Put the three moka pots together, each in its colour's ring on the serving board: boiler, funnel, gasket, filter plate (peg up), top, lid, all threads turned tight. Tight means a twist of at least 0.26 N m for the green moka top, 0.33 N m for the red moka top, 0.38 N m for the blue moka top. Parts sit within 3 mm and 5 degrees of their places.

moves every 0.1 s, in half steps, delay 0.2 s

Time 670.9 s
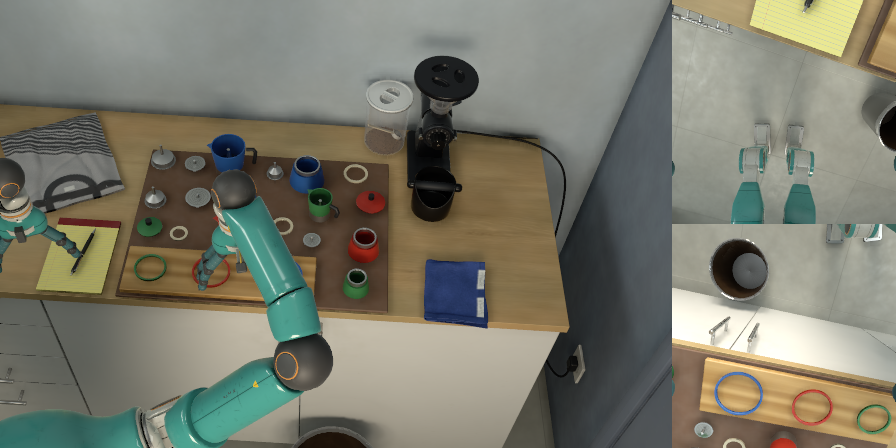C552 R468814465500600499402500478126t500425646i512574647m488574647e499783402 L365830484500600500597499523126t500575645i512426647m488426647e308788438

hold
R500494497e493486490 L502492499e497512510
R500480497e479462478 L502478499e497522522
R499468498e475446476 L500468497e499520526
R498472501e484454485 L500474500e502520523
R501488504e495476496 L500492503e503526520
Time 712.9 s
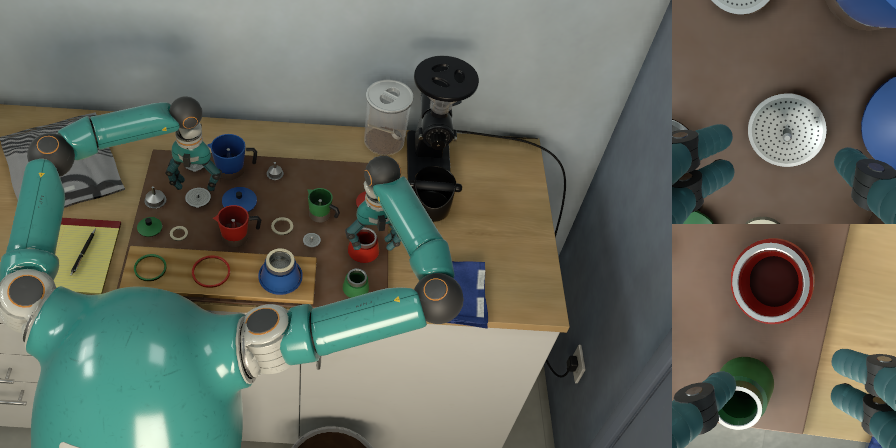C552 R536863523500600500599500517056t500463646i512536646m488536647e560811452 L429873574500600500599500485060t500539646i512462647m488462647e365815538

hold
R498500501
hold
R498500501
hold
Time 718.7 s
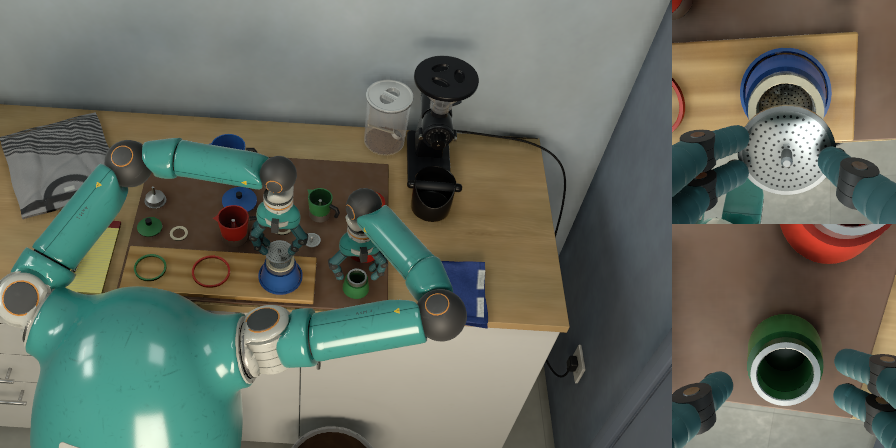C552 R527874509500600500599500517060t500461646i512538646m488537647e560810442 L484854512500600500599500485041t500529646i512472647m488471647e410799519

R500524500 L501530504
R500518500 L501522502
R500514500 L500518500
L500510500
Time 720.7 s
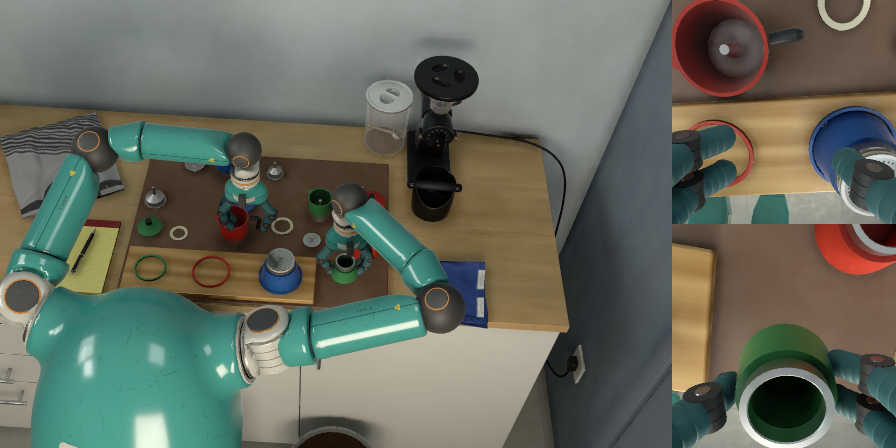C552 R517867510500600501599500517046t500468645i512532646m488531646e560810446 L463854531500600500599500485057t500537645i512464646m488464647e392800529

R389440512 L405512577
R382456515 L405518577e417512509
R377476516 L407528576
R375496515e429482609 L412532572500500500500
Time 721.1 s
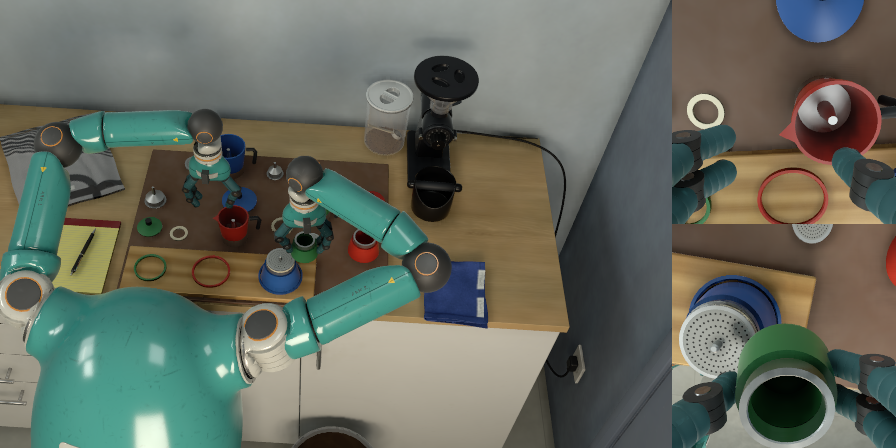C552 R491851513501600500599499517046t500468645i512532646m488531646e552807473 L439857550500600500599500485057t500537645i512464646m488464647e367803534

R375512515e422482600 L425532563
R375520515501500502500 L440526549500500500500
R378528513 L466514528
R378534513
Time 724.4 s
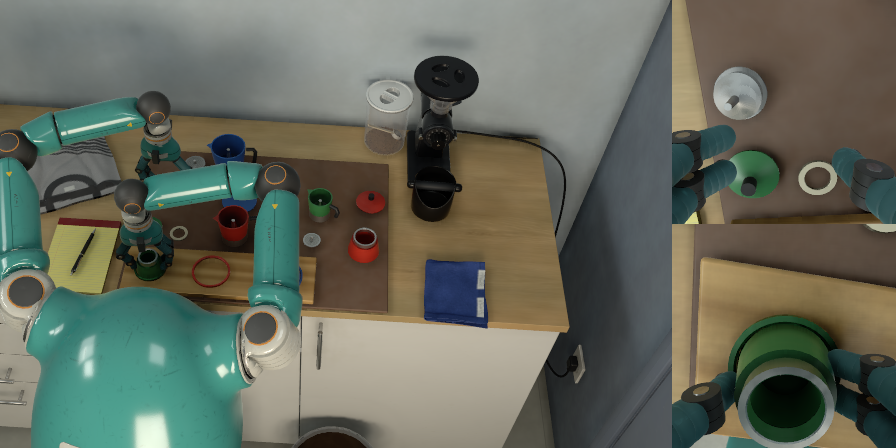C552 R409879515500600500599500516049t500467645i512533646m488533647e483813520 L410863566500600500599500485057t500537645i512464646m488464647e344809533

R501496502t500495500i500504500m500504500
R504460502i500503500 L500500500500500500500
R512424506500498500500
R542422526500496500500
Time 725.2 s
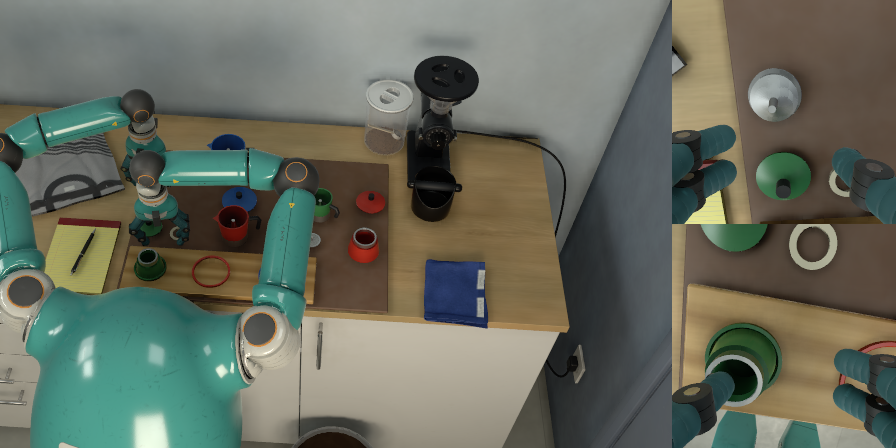C552 R421862523500600500598500519059t500462645i512537646m488537646e493806517 L406863567500600500599500485057t500537645i512464646m488464647e341809532

R606486566500494500500
R607492565499494498500
R607490568500492497500
R607492568502492499500
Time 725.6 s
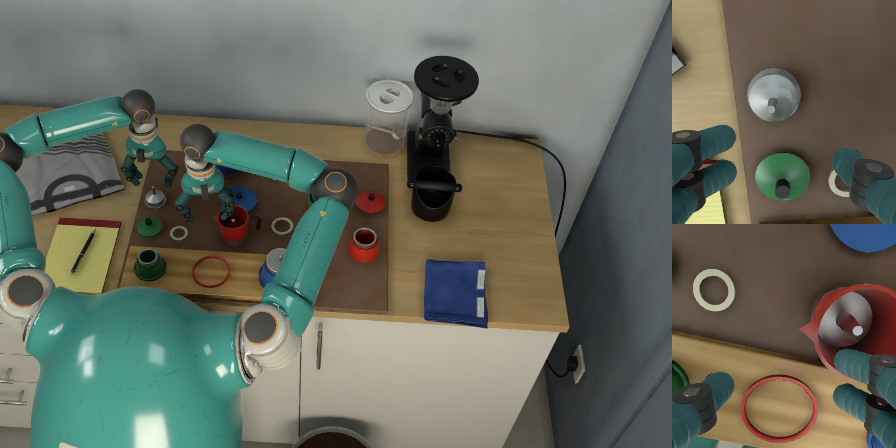C552 R445858538500600500597500524059t500462645i512537646m488537646e513807512 L406863567500600500599500485057t500537645i512464646m488464647e341809532

R607494568500494500500
R606498566500494500500
R607500568502494499500
R609502567500494497500
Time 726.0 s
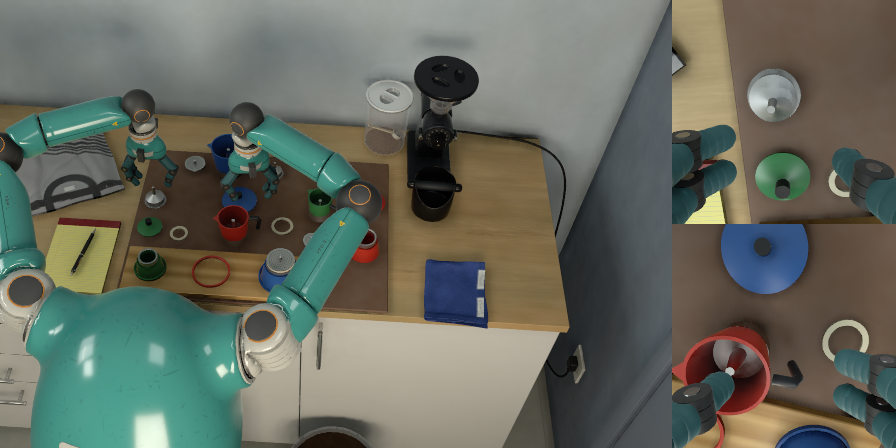C552 R471857555499600499596501529059t500462645i512537646m488537646e527811506 L406863567500600500599500485057t500537645i512464646m488464647e341809532

R609506567500494497500e510502493
R606512566502492499500
R603514566502492499500
R590516558500494500500
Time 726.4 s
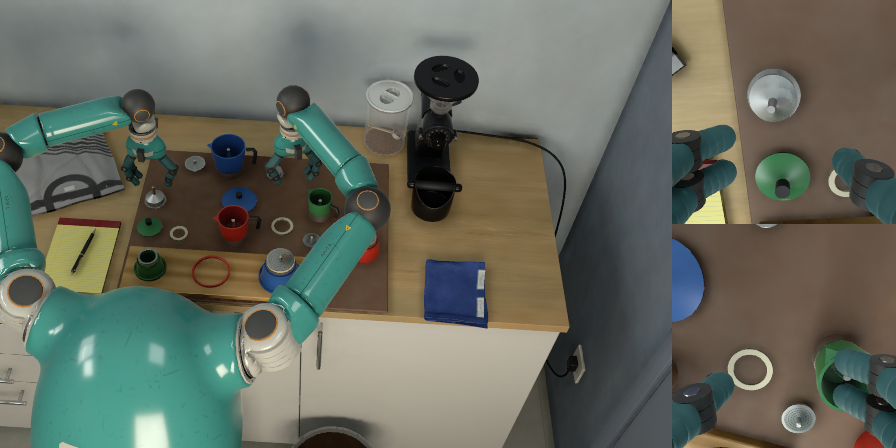C552 R495858570500600500594500534059t500462645i512537646m488537646e529812505 L406863567500600500599500485057t500537645i512464646m488464647e341809532

R570512545502496499500
R539506526
hold
hold
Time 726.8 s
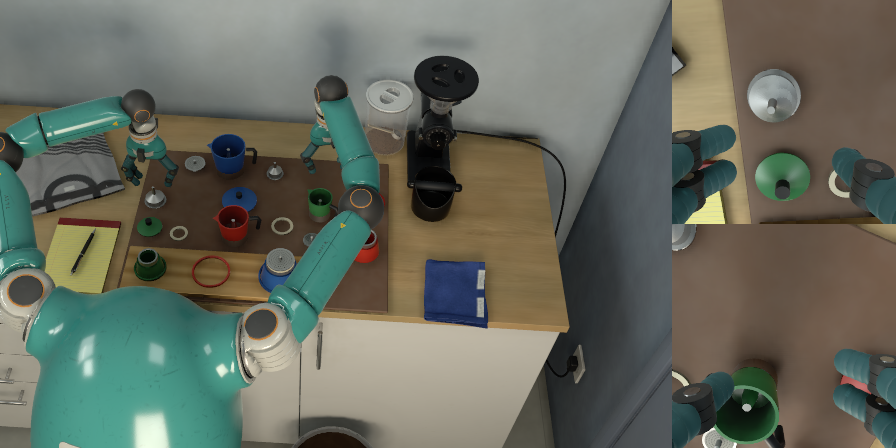C552 R510861580500600499593501537059t500462645i512537646m488537646e526815507 L406863567500600500599500485057t500537645i512464646m488464647e341809532

hold
R500500500
hold
B500500505
B500500519
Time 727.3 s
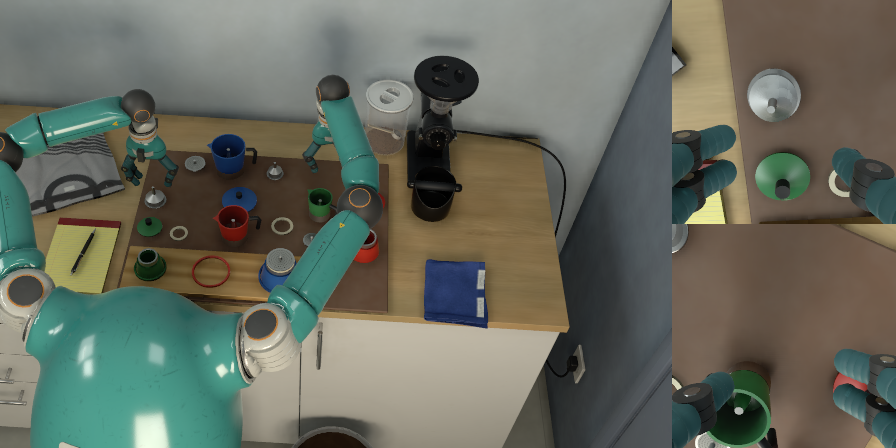C552 R511861580500600500593500537059t500462645i512537646m488537646e526815508 L406863567500600500599500485057t500537645i512464646m488464647e341809532

B500500537
B500500551
B500500555
B500500550
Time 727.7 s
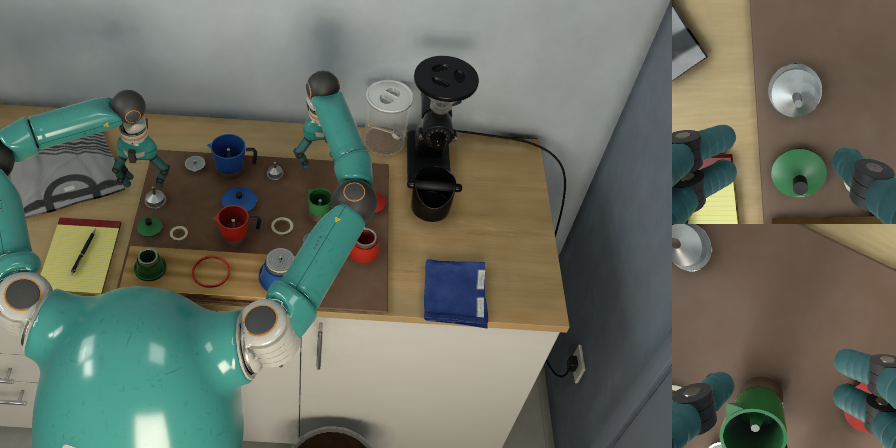C552 R499861587500600500590500544059t500462645i512537646m488537646e517815518 L395863565500600500600500493057t500537645i512464646m488464647e331809523

B500500538
B500500519
hold
hold
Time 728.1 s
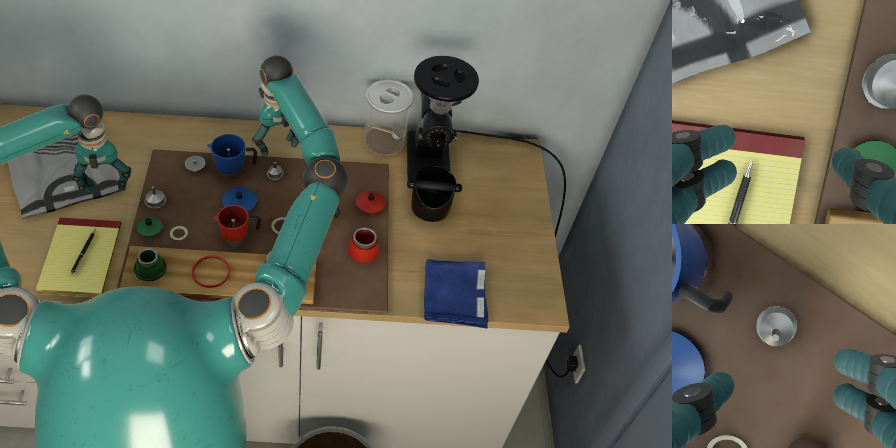C552 R476861596500600500583500556059t500462645i512537646m488537646e506815528 L376863560500600500600500507057t500537645i512464646m488464647e320809512

hold
hold
hold
R500538500t500505500i500495500m500495500
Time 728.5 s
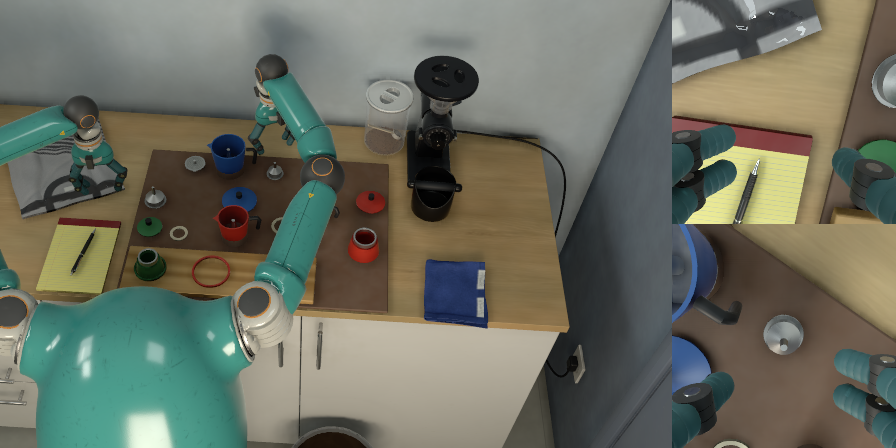C552 R476861596500600500583500556059t500462645i512537646m488537646e506815528 L377863560500600500600500507057t500537645i512464646m488464647e321809512

R502576499
R503584500t500505500m500495500
R501570502t500505500i500495500m500495500
R499554498t500502500i500498500m500498500
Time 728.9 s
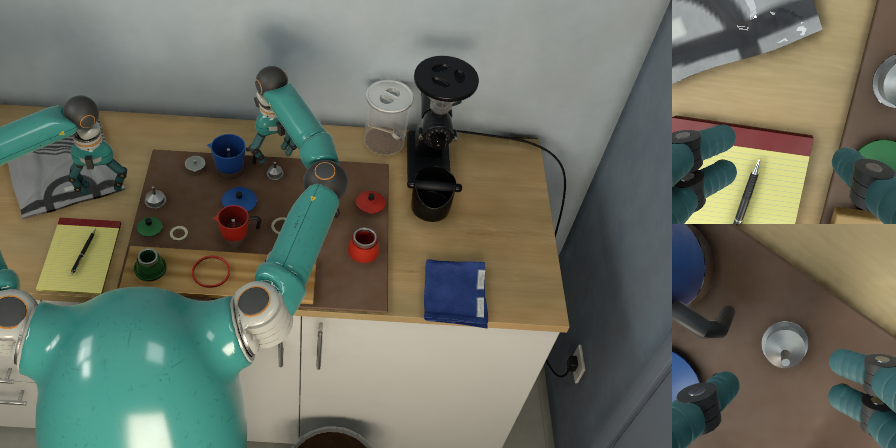C552 R477874596500600500583500556050t500466645i512533646m488533647e509821528 L377863561500600500600500507057t500537645i512464646m488464647e321809512

R499538498t500508499i500494499m500494499
R500526500t500502500i500498500m500498500
R500520500t500508498i500494499m500494499
Rt500498501i500501501m500501501
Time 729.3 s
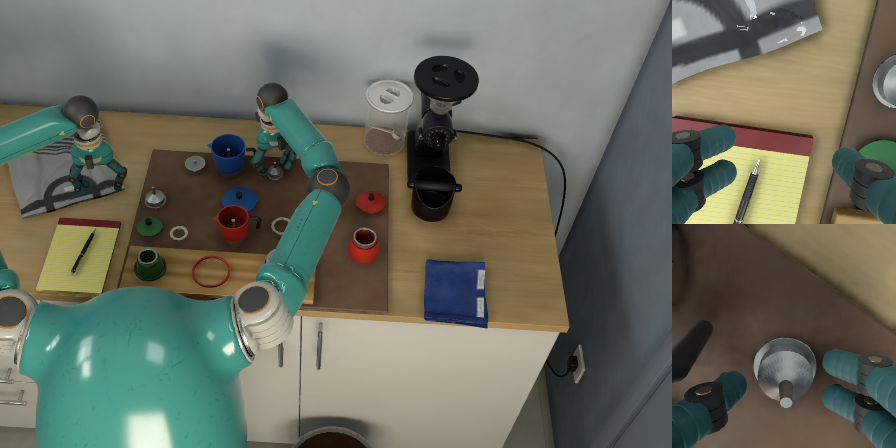C552 R476882595500600500583500556042t500471645i512530646m488529646e510825528 L377863560500600500600500507057t500537645i512464646m488464647e321809512

R500502500
Rt500496501i500502501
Rm500501500
Rt500505500i500495500m500495500 L502498499500498497500t500496500i500504500m500504500
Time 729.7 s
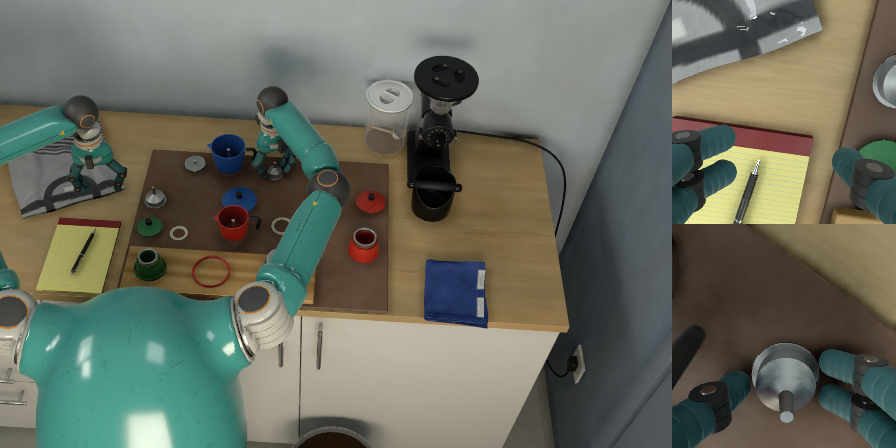C552 R476884595500600500583500556042t500470646i512529647m488529647e510826528 L377863560500600500600500507057t500537645i512464646m488464647e321809512

R500500500500502500500t500512500i500488500m500487500 L504484495500488483500t500495500i500505500m500505500
Rt500507500i500494500m500494500 L506466491499476468500t500495500m500505500
Rt500505499i500496499m500496499 L508454487498468457500t500495500i500505500m500505500
Rt500508497i500494498m500493498 L511450485494464448500t500495500i500505500m500505500
Rt500513495i500490497m500489496 L510448483490464445500t500495500i500505500m500505500
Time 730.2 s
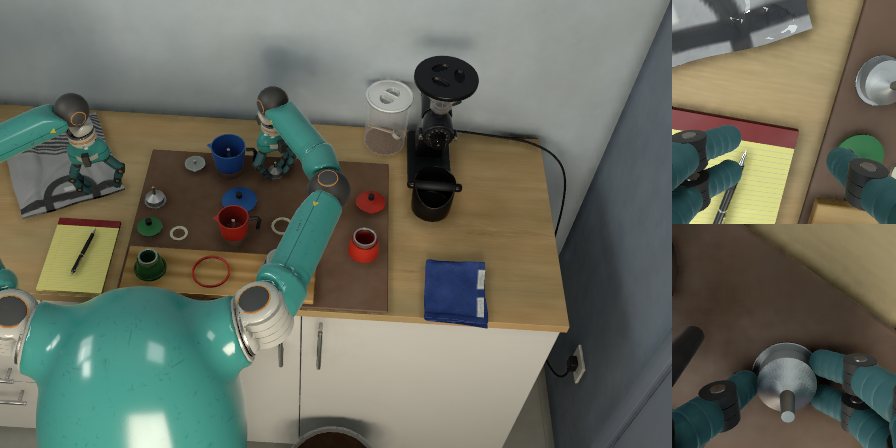C552 R476884595500600500584500555028t500477646i512522647m488522647e510826528 L378859559512599500598488516049t500533645i512467646m488468647e316809509

Ri500490497 L511446485487464445500t500497500i500502500m500502500
Rt500513496i500489497m500489497 L511448485483466446500t500493498i500505499m500505499
R500492500t500512496 L511452485480468445500t500498500i500502500m500502500e457516455
R500460500 L511454485477472445500t500501500i500501500m500501500e464512457
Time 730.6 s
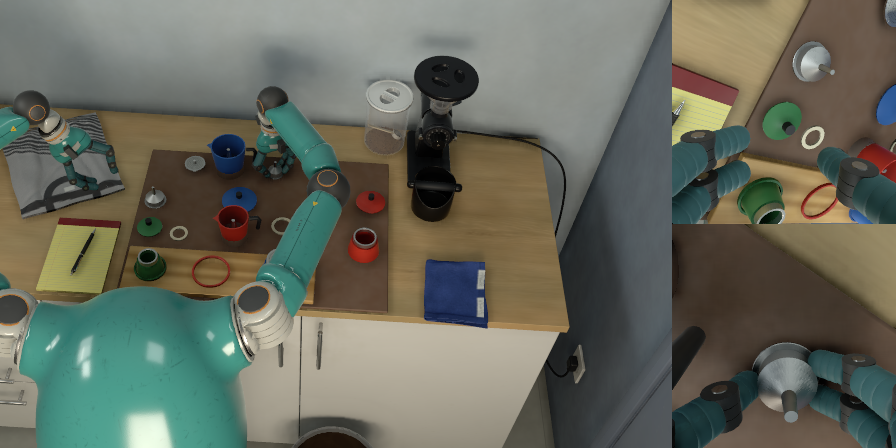C552 R476884595500600500584500555026t500478645i512522647m488522647e510826528 L381848556550587503578454543039t500528645i512472647m488473647e304812499

R498422501500498500500 L511456485474476445500t500503501
R498398497500498503500 L513460483470478445500m500499500
R493382490499498508500 L514456485469480444500
R479392471497498527500 L514460485467484442500
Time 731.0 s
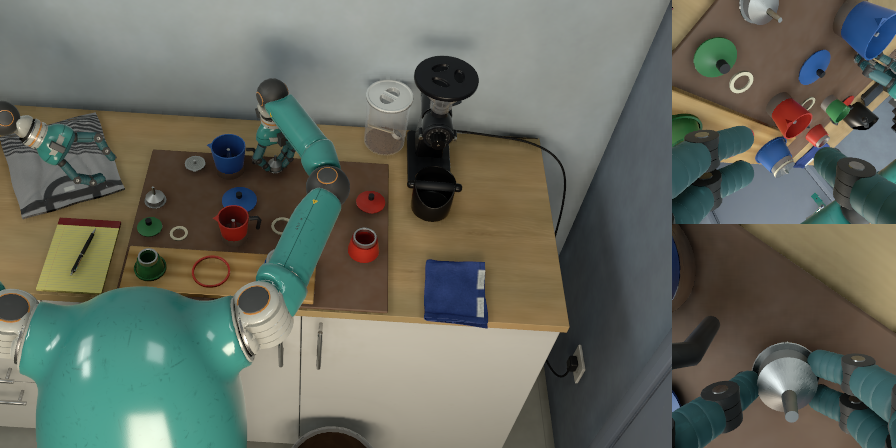C552 R476876595500600500583500555026t500478645i512522647m488521647e509822528 L384837552580560505542438566036t500527645i512474646m488475646e295815490

R460406452497496550500 L515460484466488443500
R452418438497494564500 L532462486467492448500
R447426432498494571500 L549466489470496453500
R445434431498494571500e577522453 L561480495480500470500
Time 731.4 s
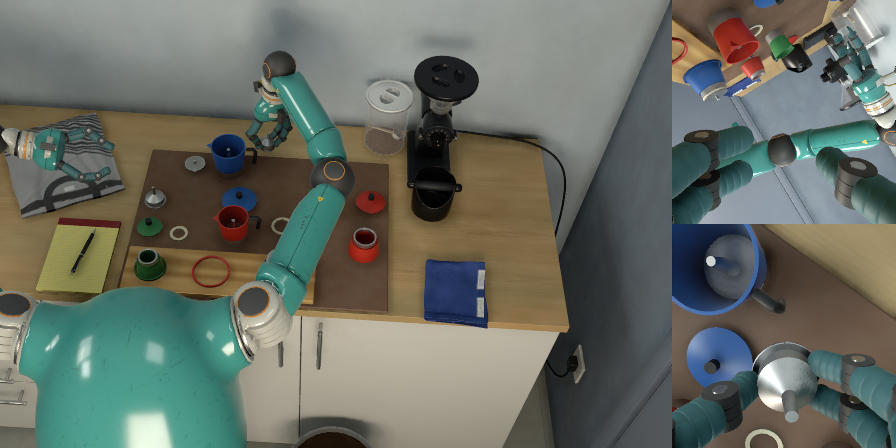C552 R471852589480598499580517557026t500478645i512522647m488521647e514814525 L388827549597522507507446584037t500528645i512474646m488474646e290822484

R442440431498494571500e572526450 L563492501493500488500
R441446429499494573500 L543498501
R440454428500494574500
R438458429500496574500 L502498499
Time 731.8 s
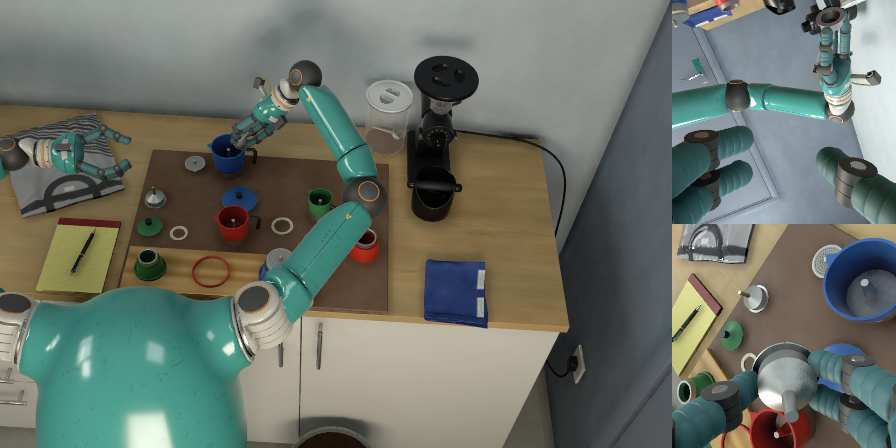C552 R456834572429570496554559560026t500478645i512522647m488521647e534820512 L402821548600500507494459591037t500528645i512474646m488474646e293829490

R436468430499498573500
R427474434499498570500
R419478443501498559500
R416488463500500537500e485552516
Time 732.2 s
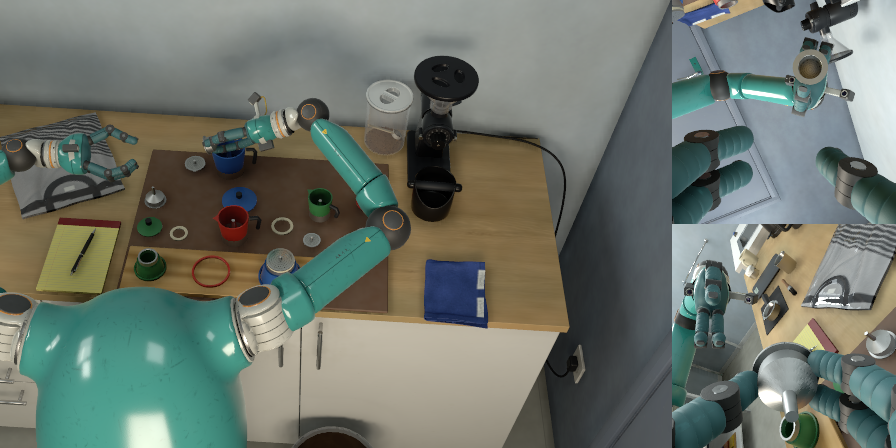C552 R442824556403523494514578561026t500478645i512522647m488521647e543833503 L402821548600500507494459591037t500528645i512474646m488474646e293828490

R423496482499500516500e473524530
R454500494e481508521
R484502499
R500500500
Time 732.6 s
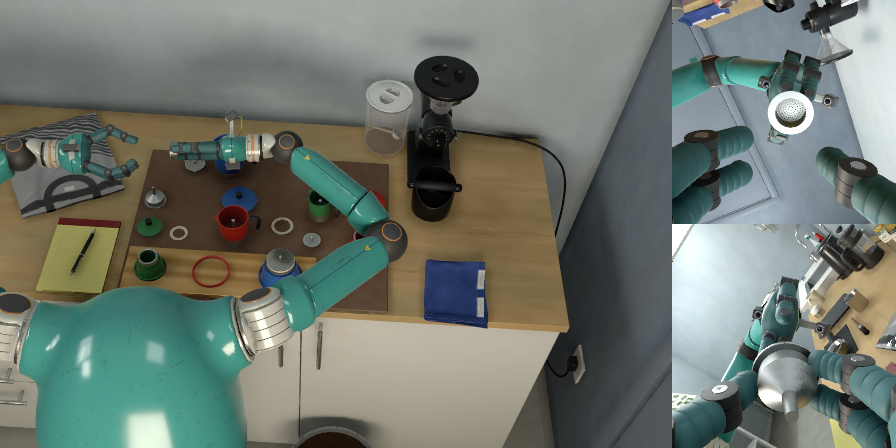C552 R426821550400501493496579562026t500478645i512522647m488521647e540839507 L402821548600500507494459591037t500528645i512474646m488474646e293828490

hold
hold
hold
L522500506
L544502510500502503500
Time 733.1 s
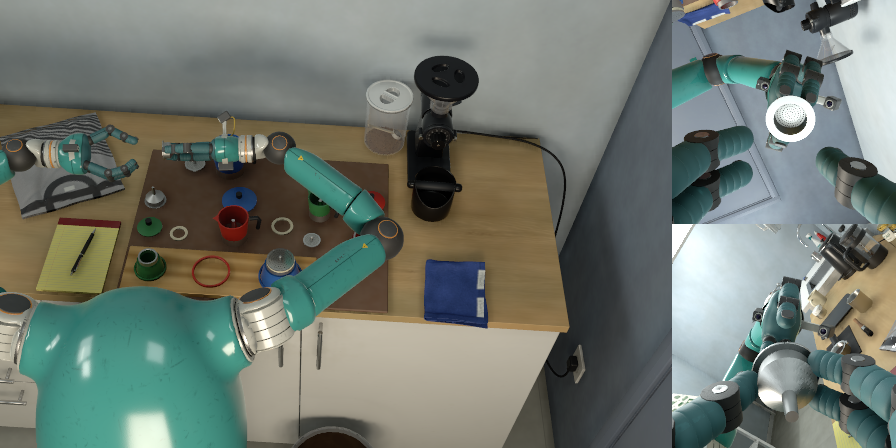C552 R424821549400500493496579561026t500478645i512522647m488521647e539840508 L402821548600500507494459591037t500528645i512474646m488474646e293828490

L549502509
L540502508
L531502505500500500500
L524500502
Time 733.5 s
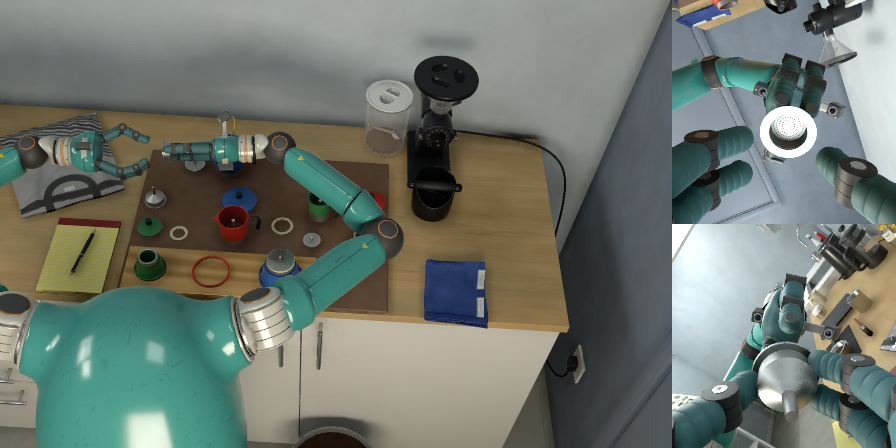C552 R424821550400500493496579561026t500478645i512522647m488521647e539840508 L410821549600501506495459591037t500528645i512474646m488474646e297829495

L517500503
L511500502
L506500501
L503500500
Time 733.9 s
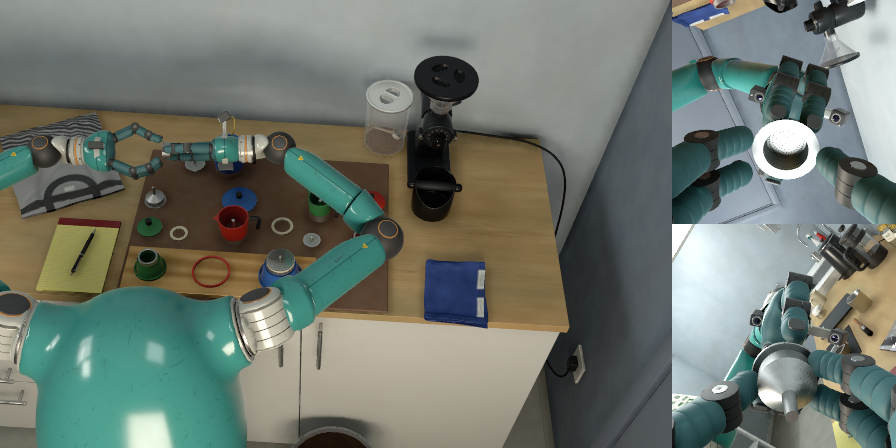C552 R424821549400500493496579561026t500478645i512522647m488521647e539840508 L415822550600501506495459591037t500528645i512474646m488474646e301829500

hold
hold
L502498499t500496500i500504500m500504500
L503498500503500500500t500488500i500511500m500511500
Lt500497499i500502500m500502500
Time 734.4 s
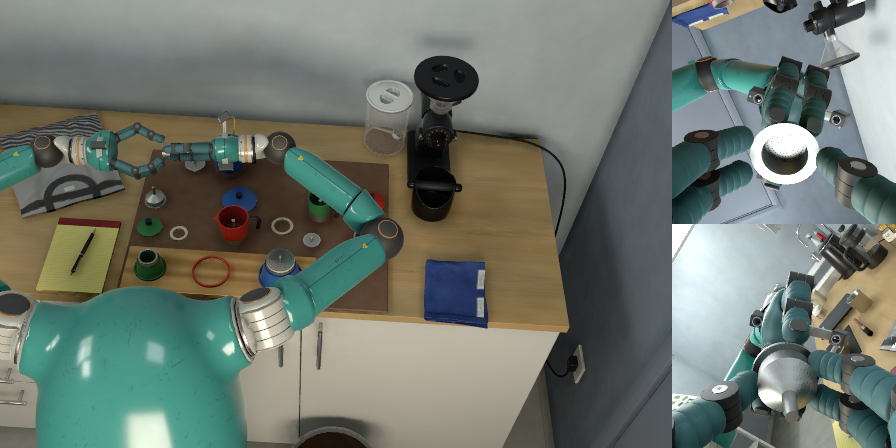C552 R424821549400500493496579561026t500478645i512522647m488521647e539840508 L416822550600501506495459591037t500528645i512474646m488474646e301829500

L502500499t500497498i500501499m500501499
Lt500498498
Lt500492499i500506499m500506499
Lt500491499m500507499
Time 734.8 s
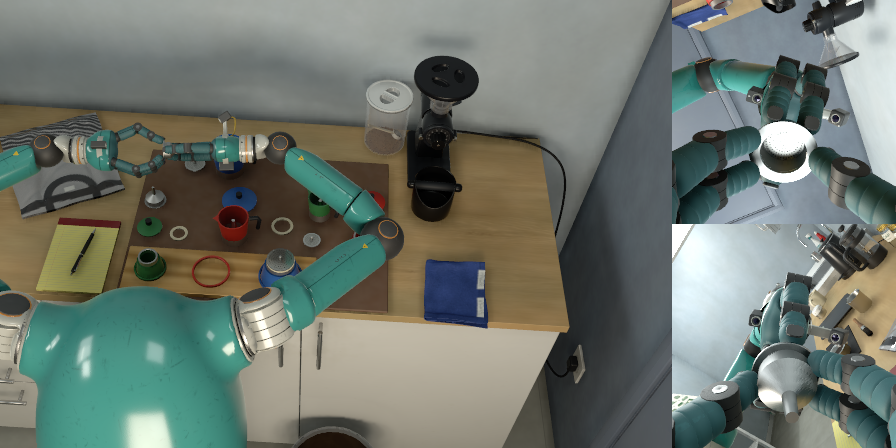C552 R425821549400500493496579561026t500478645i512522647m488521647e539840508 L416821551600501506495458591028t500523644i512478646m488478646e301829500

Lt500492498i500507499
Lt500493497m500507498
Lt500492497i500506498
hold
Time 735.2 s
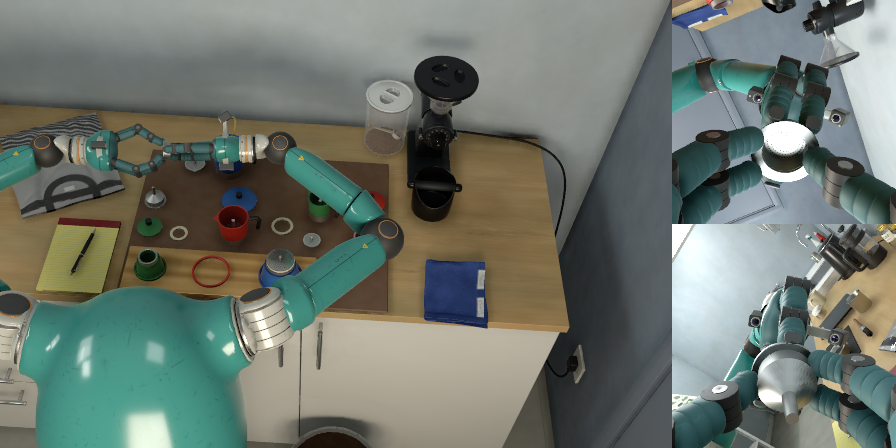C552 R425821550400500493496579561026t500478645i512522647m488521647e539840508 L416821550600501506495458591023t500520645i512480646m488479646e301829500

hold
R499500498501502502500t500506498i500494498m500495498 L503500500500502500500
Rt500501500i500499500m500499500 L503500500500504500500
R497500500500502500500t500499500i500502500m500502500
R497500500t500498500i500503500m500503500
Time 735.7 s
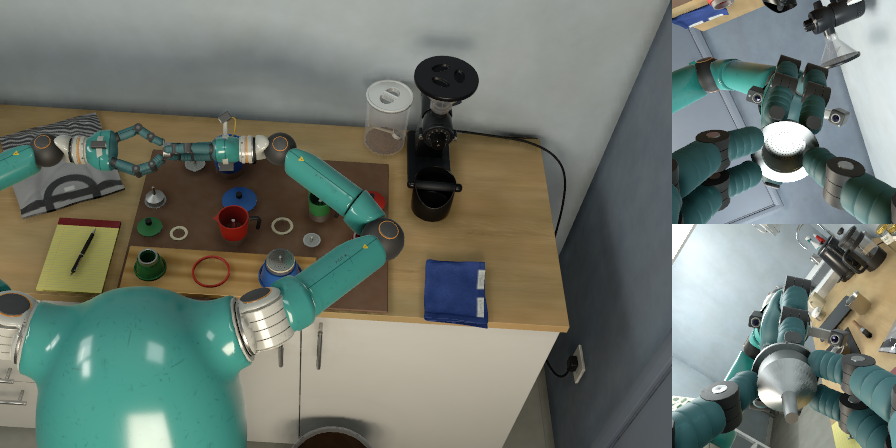C552 R425821550400500494496578562027t500478645i512522647m488522647e539840507 L416821551600501505496458591023t500520644i512480646m488480646e301829500

Rt500496500i500504500m500504500
R506500501t500492500i500508500m500509500 L494500499e498492497
R537500503500498500500t500482500i500516500m500516500 L463500497500498500500
R572500504498496497500t500482500i500518500m500518500 L435500493502498503500
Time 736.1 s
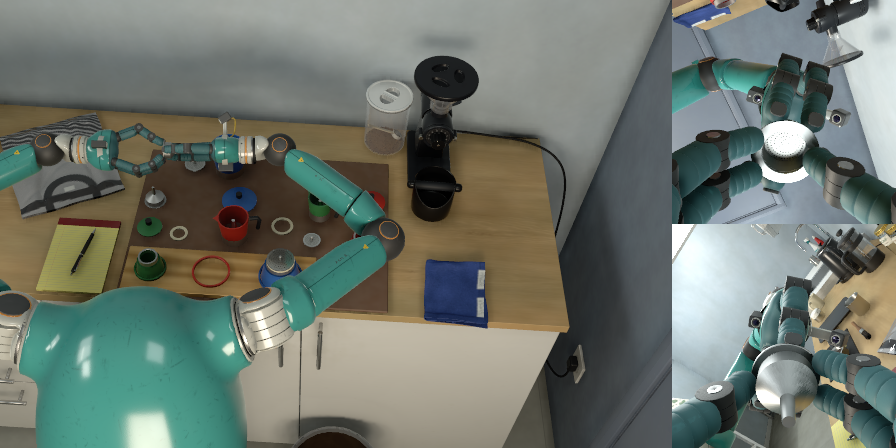C552 R425821550400500495497579562036t500473645i512526647m488526647e540840507 L416821550600501504497458591023t500520644i512480646m488480646e301828500

R596506499494498482500i500513500 L435508479514500522500
R607512493493500463500 L454516464527502540500
R608516488489502448500 L482520456532508551500
R603522484485506439500 L503526453533512555500
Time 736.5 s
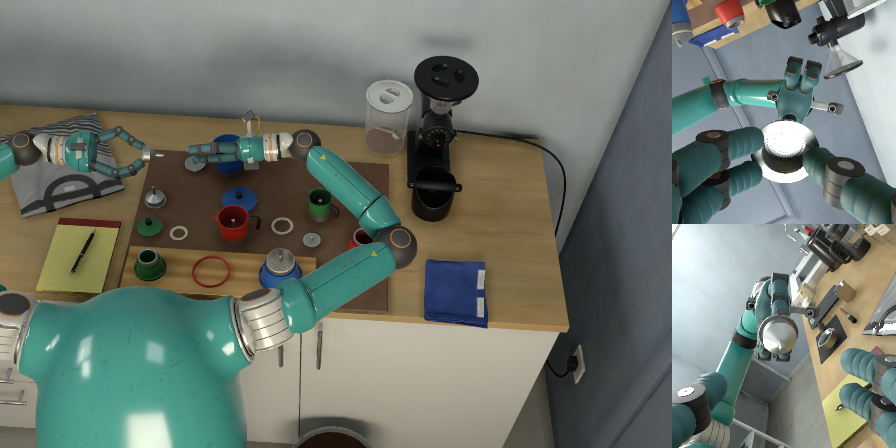C552 R441822550401510494504580560069t500457645i512542647m488542647e545837500 L404823547599512505501451587023t500520644i512480646m488480646e296825493

R603528484483510433500 L510526456534514557500
R603534484483510433500 L511526457531518556500
R604538483485512436500 L512526456530522557500
R603542484488514439500 L514530458529526556500
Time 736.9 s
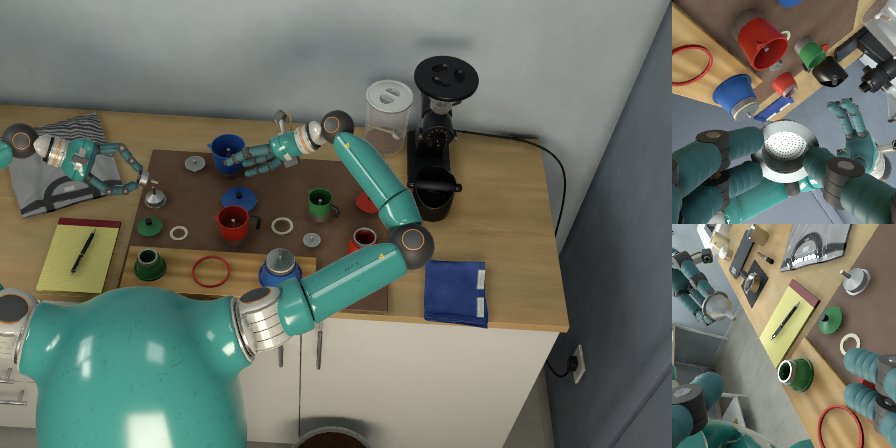C552 R465829546415553495544575550071t500455645i512543647m488544647e551820488 L404829537587550504532438571023t500520644i512480646m488480646e295811488

R601544483489516441500 L512536456526528555500
R599548482491518444500 L512540456521530556500e557452537
R599552482494518448500 L512542456519534556500e568452542
R599552482494518452500 L515544457515536554500e576458546
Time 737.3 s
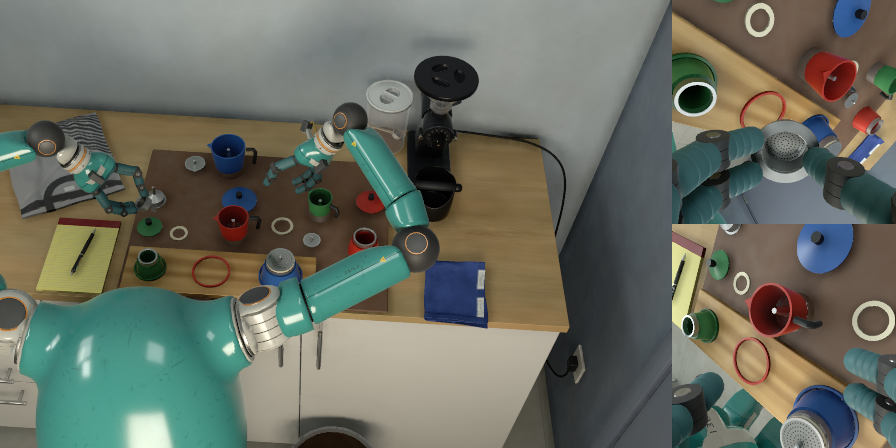C552 R491841542451587497581547535071t500455645i512543647m488544647e552813480 L407838526554584503574450546023t500520644i512480646m488480646e307799496

R597554483496520458500 L515546457510536555500e590460548
R597558483497520462500 L515546457506536552500e599466547
R594562483498520467500 L512538462503532545500e592474537
R593560484499518471500 L509530471502526536500
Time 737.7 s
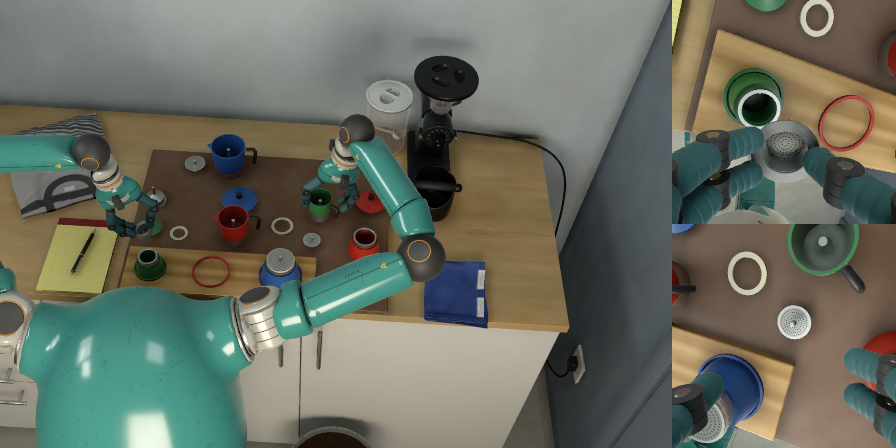C552 R511852539478598499595522522071t500455645i512543647m488544647e554809474 L409848518521598501595479522023t500520644i512480646m488480646e320792504

R579554486499516478500 L505518484500514520500
R562542489501514484500
R534522495
R510506497500502497500
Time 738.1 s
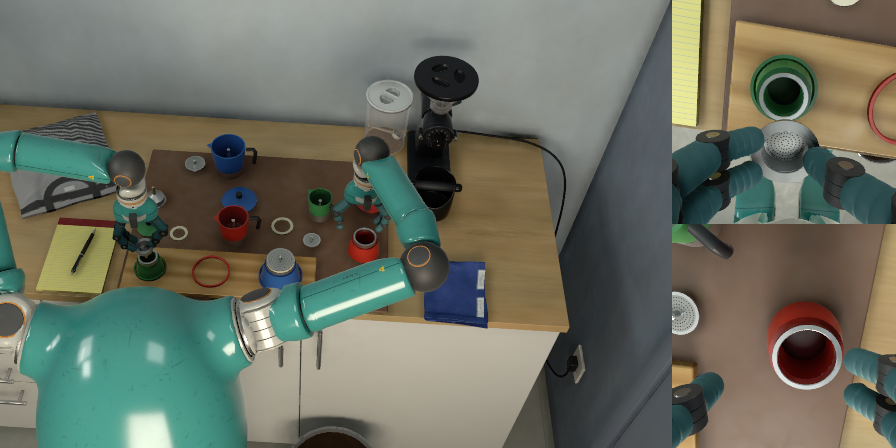C552 R531865536498600500600502507071t500455645i512543647m488544647e554804464 L410853512500600500600500507023t500520644i512480646m488480646e336788510

hold
hold
R495524504500500497500 L498518514
R494546505 L496536528
R495550504 L496542525
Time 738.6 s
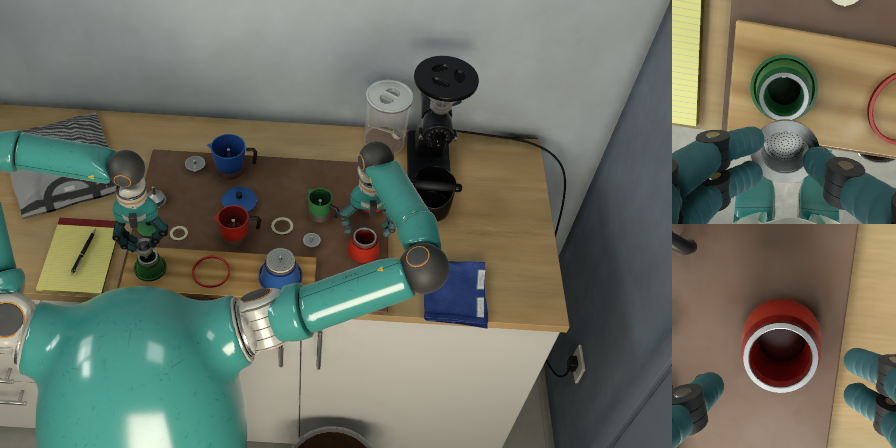C552 R533866535499600500600501506071t500455645i512543647m488544647e553803463 L410853513500600500600500507023t500520644i512480646m488480646e336788510

R498540501 L499538516
R500530500 L499534506
R500524500 L500530503500500500500
R500520500 L498526501
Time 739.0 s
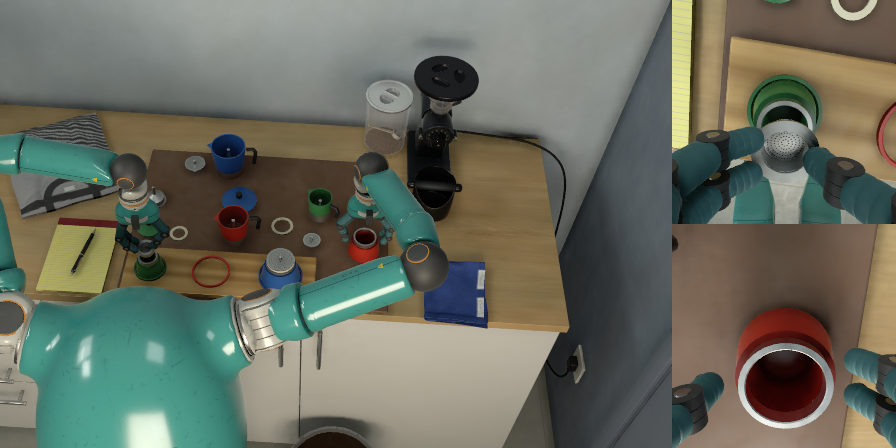C552 R532876536500600500600500506071t500455645i512543647m488544647e554805465 L409861517500600500600500507023t500520644i512480646m488480646e336793513

R500514500 L500522500
L500518500
L500514500
hold
